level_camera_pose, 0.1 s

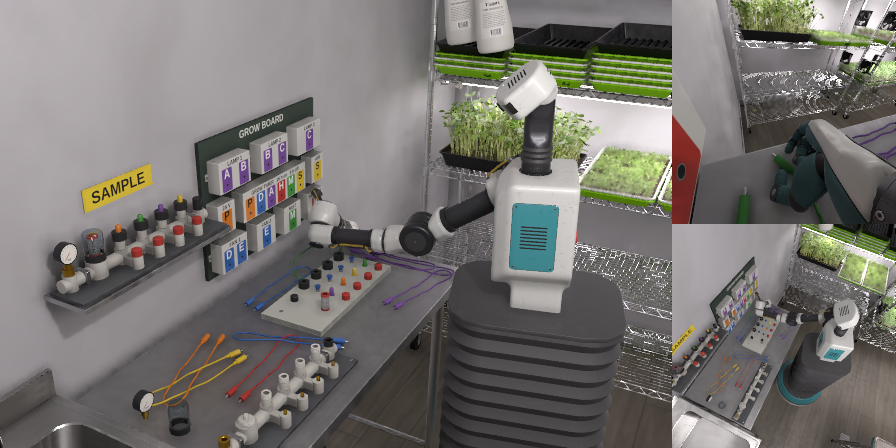R 18 972 2054, -19 87 46, 92 0 40, 14, tips 17 26 106, 17 68 107, 6 43 74, -10 40 66, -21 39 59. Base. Camera 975, 0 40 92, 100 0 0
R504743763481587546592500540014t500500500i500500500m500500500r500500500l500500500 B500500500

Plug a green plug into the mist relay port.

R505746763481587546593500538014t500499500
